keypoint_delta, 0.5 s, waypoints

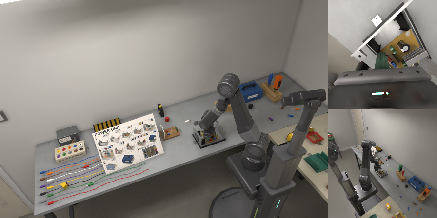R 203 1426 1217, 0 100 0, 26 0 97, 0. Base. Camera 1470, -5 67 74, 100 8 0

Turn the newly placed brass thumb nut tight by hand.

R500498500504499495497499505 B500500500
